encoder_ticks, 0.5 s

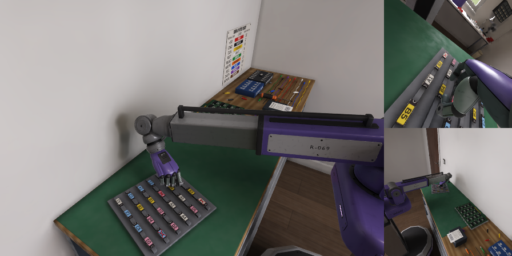R joints -5 84 241 23 -113 -146, 664 111 39, 2 4 -100, -89 45 0, 19, tips 17 22 105, 17 74 105, 7 36 87, -9 31 78, -18 32 71. Torso joints 674. Base. Camera 393 607 654, 30 -78 -55, -93 -37 2
1989,2999,241,2305,759,392,19,17,22,105,17,74,105,7,36,87,-9,31,78,-18,32,71,674,0,0,2048

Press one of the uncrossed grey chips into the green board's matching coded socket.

1988,2989,243,2304,769,390,18,17,22,104,17,73,105,7,36,87,-9,31,77,-18,32,71,674,0,0,2048
